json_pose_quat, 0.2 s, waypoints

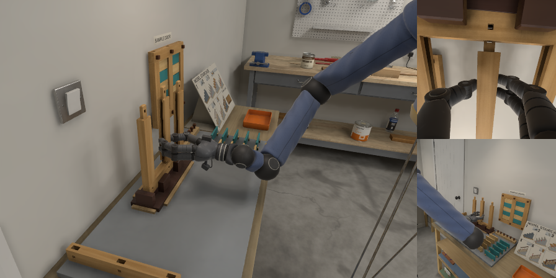R 849 -130 180, 100 4 4, -4 100 0, 32, tips 0 -27 176, 15 27 178, -15 28 178. Base. Camera 492 643 637, 23 -85 -46, -96 -28 4
{"arm": {"position": [0.849, -0.130, 0.180], "rotation": [0.723, -0.014, 0.691, 0.014], "gripper": 0.032, "thumb": [0.000, -0.027, 0.176], "index": [0.015, 0.027, 0.178], "middle": [-0.015, 0.028, 0.178]}, "base": [0.000, 0.000, 0.000]}

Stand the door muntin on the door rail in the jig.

{"arm": {"position": [0.849, -0.131, 0.165], "gripper": 0.018, "thumb": [0.000, -0.021, 0.174], "index": [0.015, 0.022, 0.177], "middle": [-0.015, 0.023, 0.177]}}
